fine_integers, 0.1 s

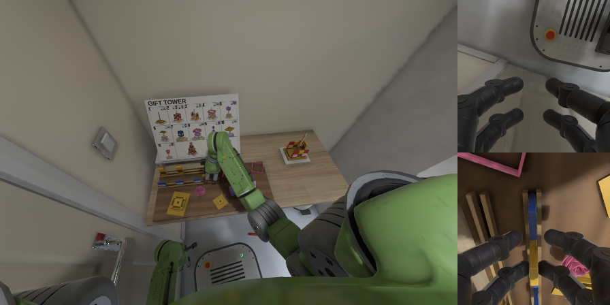R 476 -9 926, 2 24 -97, -99 12 1, 20, tips 18 -18 146, 18 18 146, -18 10 147, -18 -11 147. L 196 191 678, 0 0 -100, -98 -20 0, 21, tips 18 18 146, 18 -18 147, -18 -18 147, -18 18 147. Base. Head -14 53. Camera 103 -17 1602, 58 -14 -80, -24 -97 0
47551,-912,92638,-19503,22125,2502,2028,1842,-1802,14617,1842,1826,14647,-1842,999,14734,-1842,-1058,14729,19569,19084,67792,-24286,19884,7,2051,1842,1841,14641,1842,-1811,14682,-1842,-1811,14682,-1842,1804,14658,0,0,0,-2425,9296

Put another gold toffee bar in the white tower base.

47505,-954,92986,-19508,22131,2496,2054,1842,-1877,14644,1842,1820,14652,-1842,133,14361,-1842,-188,14349,19582,19074,67794,-24286,19884,14,2075,1842,1831,14639,1842,-1774,14685,-1842,-1774,14685,-1842,1767,14685,1,8,1,-2420,9296
